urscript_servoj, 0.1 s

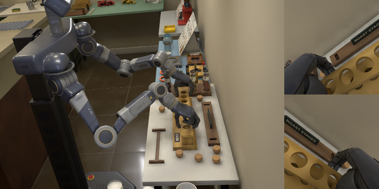R joints 34 49 -63 88 22 -78 36, 591 -160 90, 2 -1 -100, 100 -2 2, 50, tips 15 12 124, 24 77 125, 6 77 125, -10 42 59, -21 40 54. L joints 29 46 -57 86 20 -78 32, 594 140 89, 1 -1 -100, -100 2 -1, 50, tips 15 -12 124, 24 -77 125, 6 -77 125, -10 -42 59, -22 -41 53. Torso joints 592. Base. Camera 553 -1297 929, -11 86 -50, 99 7 -11
servoj([0.5886, 0.8520, -1.1011, 1.5363, 0.3823, -1.3612, 0.6293]) # right
rq_move(122) # right
set_thumb([0.015, 0.012, 0.124]) # right
set_index([0.024, 0.077, 0.125]) # right
set_middle([0.006, 0.077, 0.125]) # right
set_ring([-0.010, 0.042, 0.059]) # right
set_little([-0.021, 0.040, 0.054]) # right
servoj([0.5012, 0.8038, -0.9910, 1.5075, 0.3521, -1.3621, 0.5572]) # left
rq_move(121) # left
set_thumb([0.015, -0.012, 0.124]) # left
set_index([0.024, -0.077, 0.125]) # left
set_middle([0.006, -0.077, 0.125]) # left
set_ring([-0.010, -0.042, 0.059]) # left
set_little([-0.022, -0.041, 0.053]) # left
set_torso([0.592])
set_base([0.000, 0.000, 0.0000])

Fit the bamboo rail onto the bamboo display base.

rq_move(116) # right
set_thumb([0.015, 0.010, 0.124]) # right
set_index([0.024, 0.079, 0.125]) # right
set_middle([0.006, 0.079, 0.125]) # right
set_ring([-0.010, 0.042, 0.060]) # right
set_little([-0.021, 0.040, 0.053]) # right
rq_move(117) # left
set_thumb([0.015, -0.011, 0.124]) # left
set_index([0.024, -0.079, 0.125]) # left
set_middle([0.006, -0.079, 0.125]) # left
set_ring([-0.010, -0.042, 0.058]) # left
set_little([-0.021, -0.041, 0.053]) # left
set_base([0.000, 0.000, 0.0001])
